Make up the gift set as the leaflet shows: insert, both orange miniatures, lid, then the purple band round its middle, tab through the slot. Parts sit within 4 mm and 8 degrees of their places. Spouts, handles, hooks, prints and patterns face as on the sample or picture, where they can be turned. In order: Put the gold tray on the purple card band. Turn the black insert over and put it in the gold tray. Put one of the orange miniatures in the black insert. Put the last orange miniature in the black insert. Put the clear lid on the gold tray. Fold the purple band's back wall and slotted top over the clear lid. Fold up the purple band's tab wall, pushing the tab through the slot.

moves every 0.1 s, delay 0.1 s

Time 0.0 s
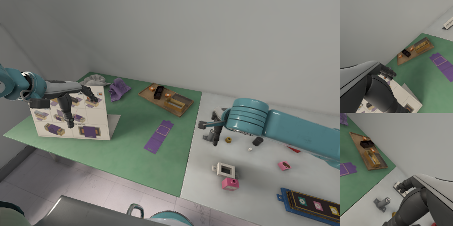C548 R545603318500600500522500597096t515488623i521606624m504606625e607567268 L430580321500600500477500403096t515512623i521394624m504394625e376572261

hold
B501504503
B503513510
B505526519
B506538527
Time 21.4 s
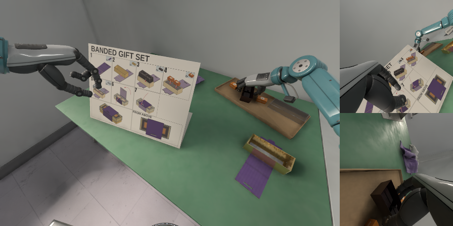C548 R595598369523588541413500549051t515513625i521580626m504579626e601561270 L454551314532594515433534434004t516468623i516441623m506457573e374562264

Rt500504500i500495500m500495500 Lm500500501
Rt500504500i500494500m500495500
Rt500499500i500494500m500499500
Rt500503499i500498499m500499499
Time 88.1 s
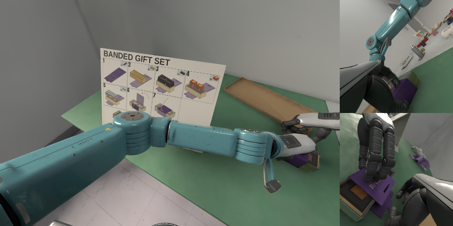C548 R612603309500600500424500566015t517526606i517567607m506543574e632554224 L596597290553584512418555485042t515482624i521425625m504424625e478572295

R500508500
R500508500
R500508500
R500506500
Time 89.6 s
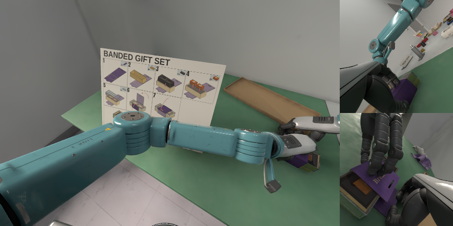C548 R612607309500600501424499565008t518530606i518563607m506543574e632556225 L596597290553584512418555485042t515482624i521425625m504424625e478572295

Rt500499500i500499500
Rt500502499i501497499m500500498
R500502499m500500497
R500500499500500499500t500503499i501496499m500500497
R500498499504500496500i500496499m500500497 Lm501504500
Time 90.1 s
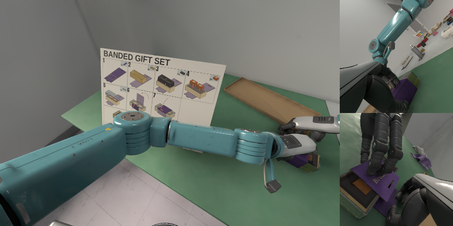C548 R612607309500600501424499565007t518531606i518562608m506544572e632556225 L596597290553584512418555485042t515482624i521425625m504425625e478572295

R499496498509499492500m500500497
R499493497512500490500
R498492497512500490500m500500498
R497491497511500491500m500500498
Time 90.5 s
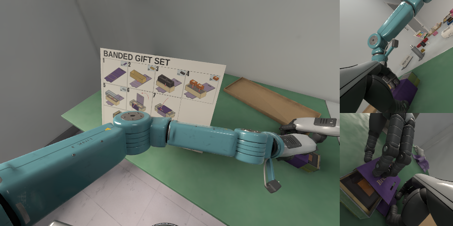C548 R612604309512598514424500565007t518531607i518562608m506544569e633553219 L596596290553584512418555485042t515482624i521425625m505425625e478572295

R497492497509499493500
R497492497506500496500m500501498
R497493497504500497500m500501498
R497494496m500501498 Lm500503499
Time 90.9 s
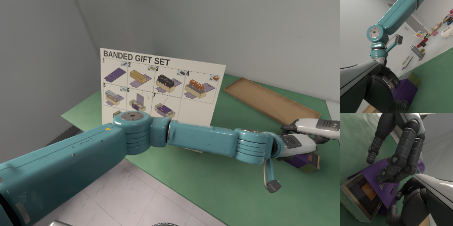C548 R612601308520595525424499565007t518531607i518561608m506544567e634550213 L596596290553584512418555485042t515482624i521425625m505425625e478572295

R497495497501500499500i501496498
Rt500503498m500500499
Ri501495497m500500498 Lm499502500
Ri501496498
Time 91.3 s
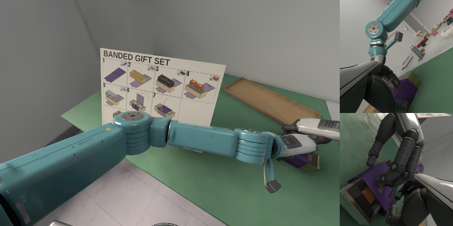C548 R611599307522594527424500565007t518531607i518561608m506545565e634549211 L596597290553584512418555485042t515482624i521425625m505425625e478572295

Rt500502499m500500499
hold
Rm500500501
Rt500501499i500498499
R501501500499500501500t500500499i499500500m500500499
R503503503497500503500t500499500i500501500m500500499
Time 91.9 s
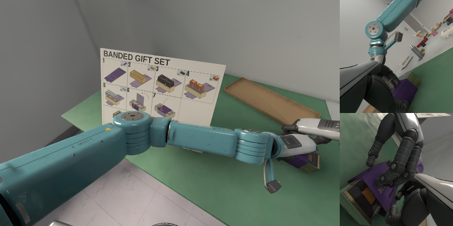C548 R611599307522594526424499565007t518531607i518562608m506545564e634549211 L596597290553584512418555486042t515482624i521425625m504425625e478572295

R505505506494500506500t500498500i500502500
R506507508491500508500t500497501i500503500
R506510507490500509500t499495501i499505500m500499502
R504512505490500508500t499491500i499510500m500499506 Lm501502500
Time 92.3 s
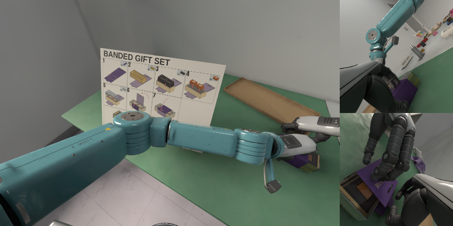C548 R612602309513598517424499565011t518529607i518564608m507545563e634551216 L596597290553584512418555486042t515482624i521425625m504425625e478572295

R502512502492500506500t499491500i499510499m500498507
R499509499494500504500i499507499m500499507
R498504497m500500505
R497499497496501504500m500501504
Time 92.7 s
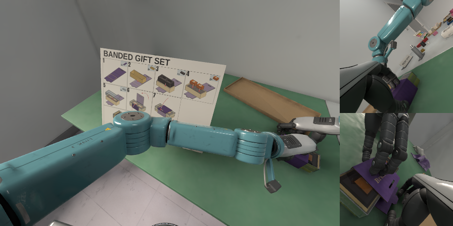C548 R613606309505600506424499565024t517519607i516574608m507543571e633555222 L596597290553584512418555485042t515482624i521425625m504425625e478572295

R498496497492501507500
R498494497489500510500
R497493496487500510500t500500499
R496493496487500510500e496499516 L500502501
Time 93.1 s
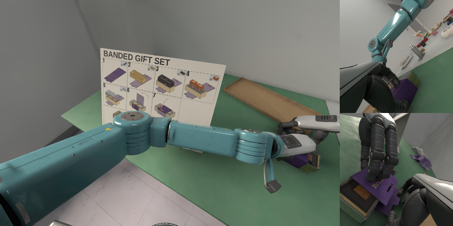C548 R611604307494600494424499565025t516519607i516575608m506544574e632556225 L596597290553584512418555485042t515482624i521425625m505425625e478572295

R495493495488500510500 L500500501
R495495494490500508500 L499499501500499496500
R495497494493500506500t501500500 L498499501502499488500e489523492
R495498494495500504500 L497500500503499486500m499500501e488525491
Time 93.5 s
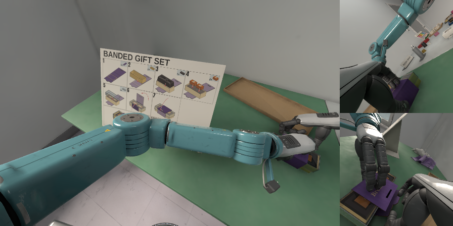C548 R608602304481596479424499565025t516519606i516575608m506544574e630556231 L595596290557581513420558485042t515482624i521425625m505426625e478574295

R495500495497500503500
R496502496498500502500t502500500
R498501497t502500500 L502500501500500501500
R498501497 L502501501499500503500m500499500
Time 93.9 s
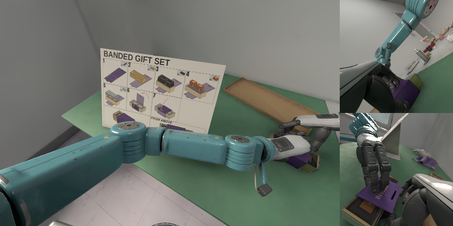C548 R607602302477594475424499566025t517519606i516575607m506544574e630556231 L595596290564575515426566486043t516483624i521425625m504426626e474580293

R498501498t502500500 L502501501499500504500t499498500
R498501498 L501502501499500504500m500499499
R498501497 L501502501
R498501497t502500500 L501502501500500502500t499497501
